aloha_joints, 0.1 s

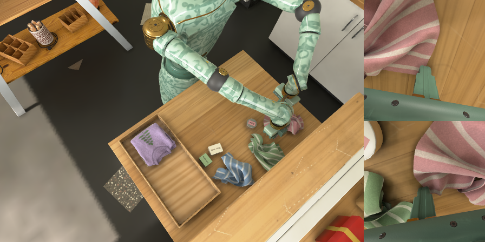R joints 103 -9 -117 27 -95 71 -159, 727 -23 16, 26 5 -96, 6 100 7, 0. L joints 117 14 -127 72 -91 71 -61, 627 119 14, 5 1 -100, -100 4 -5, 0. Torso joints 178. Base. Camera 690 -543 1011, -28 20 -94, 61 79 -1
[2.033, 0.244, -2.213, 1.262, -1.583, 1.233, -1.057, 0.00, 1.792, -0.154, -2.037, 0.472, -1.650, 1.248, -2.783, 0.00, 0.178, 0.000, 0.000, 0.000]

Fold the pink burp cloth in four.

[2.028, 0.231, -2.201, 1.199, -1.539, 1.297, -1.172, 0.11, 1.793, -0.206, -2.058, 0.392, -1.657, 1.308, -2.823, 0.11, 0.178, 0.000, 0.000, 0.000]
